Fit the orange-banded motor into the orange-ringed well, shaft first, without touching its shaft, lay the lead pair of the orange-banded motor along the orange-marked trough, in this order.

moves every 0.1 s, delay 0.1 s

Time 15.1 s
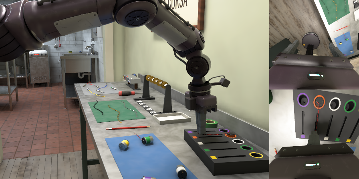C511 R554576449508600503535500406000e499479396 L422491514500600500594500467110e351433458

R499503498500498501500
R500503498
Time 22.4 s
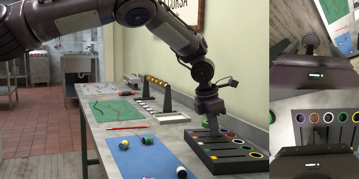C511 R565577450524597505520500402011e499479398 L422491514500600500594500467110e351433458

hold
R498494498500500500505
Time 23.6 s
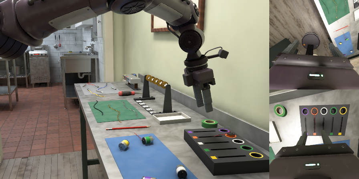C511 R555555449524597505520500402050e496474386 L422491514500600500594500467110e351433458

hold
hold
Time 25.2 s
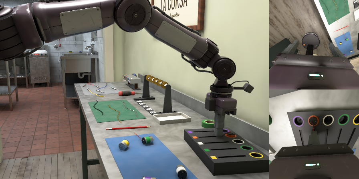C511 R568578450500600500518500402000e496482418 L422491514500600500594500467110e351433458

R498491499
R497483499500500499518
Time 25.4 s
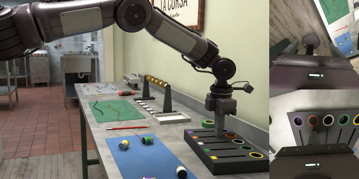C511 R568577450500600500518500402000e496481417 L422491514499600500594500467110e351433458

R492474498500500497500
R486468498501500495540
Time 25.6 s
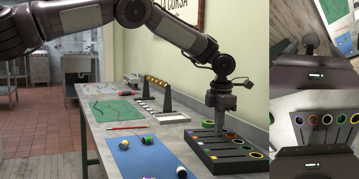C511 R567572450502600500518500402000e495476415 L422491514499600500594500467110e351433458

R482464496501500493500
R481464496501500492540e491468474
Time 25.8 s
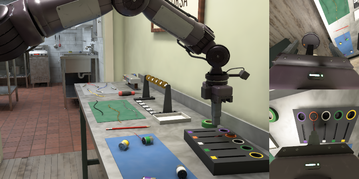C511 R563564449507600502518500402011e494468408 L422491514499600500594500467110e351433458

R485472497501500494538
R490481498500500497500
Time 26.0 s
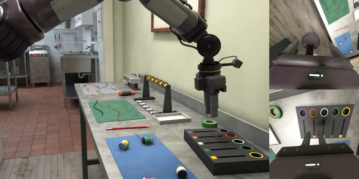C511 R560557449512599503518500402040e492462402 L422491514500600500594500467110e351433458

R494491499500500499500
hold
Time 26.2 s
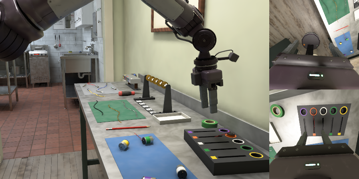C511 R559555449514599503518500402049e491461401 L422491514500600500594500467110e351433458

hold
hold
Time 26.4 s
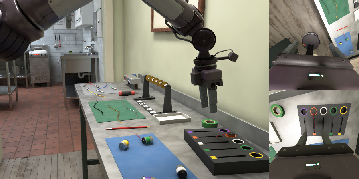C511 R559556449513599503518500402049e491461401 L422491514499600500594500467110e351433458

hold
hold
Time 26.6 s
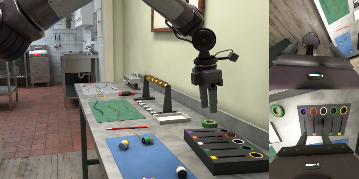C511 R559555448513599503518500402049e491461401 L422491514500600500594500467110e351433458

hold
hold
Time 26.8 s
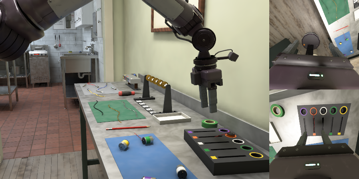C511 R559555448513599503518500402049e491461401 L422491514500600500594500467110e351433458

hold
hold
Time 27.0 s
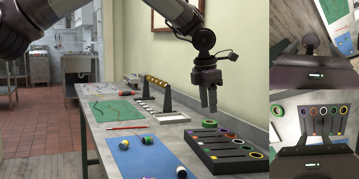C511 R559555449513599503518500402049e491461401 L422491514500600500594500467110e351433458

hold
hold
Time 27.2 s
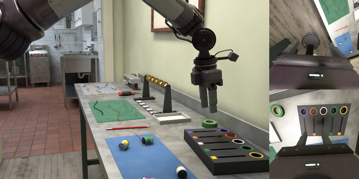C511 R559555448513599503518500402049e491461401 L422491514500600500594500467110e351433458

hold
hold
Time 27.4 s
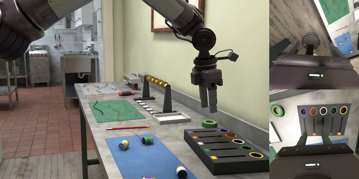C511 R559555448513599503518500402049e491461401 L422491514500600500594500467110e351433458

done
